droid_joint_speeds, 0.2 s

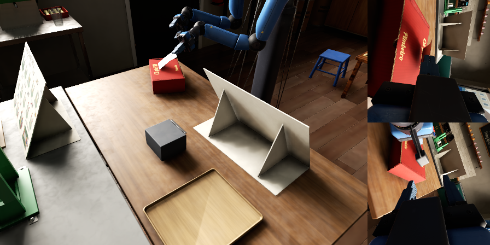R joints 17 -10 118 70 -71 -138, 499 -140 182, 65 72 -22, 37 -6 93, 60. L joints -40 6 98 -65 -75 142, 568 60 144, 83 44 -34, 41 -10 91, 0. Torso joints 650. Base. Camera 984 1235 676, -29 -72 -63, -93 37 0

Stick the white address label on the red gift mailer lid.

[0.15, -0.15, 0.20, -0.18, 0.30, 0.19, 0.36, 0.00, -0.02, -0.25, -0.07, 0.11, 0.25, 1.00, 0.000, 0.000, 0.000, 0.00]
